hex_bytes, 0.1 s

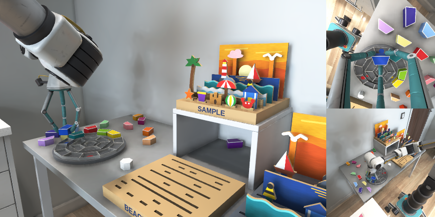R -365 272 823, 0 100 -1, 66 1 75, 38, tips 0 -25 199, 21 10 199, -25 14 200. Base. Camera 346, 0 24 97, 100 2 0

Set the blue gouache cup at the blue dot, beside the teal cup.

808804805800800800DD2800800800800800800800800800800800800
